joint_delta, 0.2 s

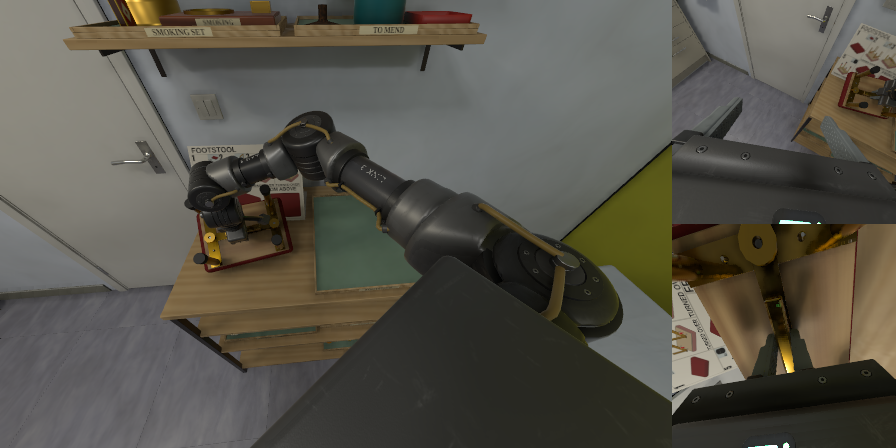R joints 92 9 -110 76 -70 -25 89, 680 -146 951, 48 -19 -86, -79 32 -52, 19. L joints 1 108 27 138 -55 -7 -47, 475 393 1265, 79 -17 -59, -27 -96 -9, 110. Torso joints 791. Base. Head -41 46. Camera 113 -53 1488, 52 -45 -72, -66 -76 0

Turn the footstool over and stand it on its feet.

R500493474552488394563481 L506496499503495501501500 B500500500 E500500
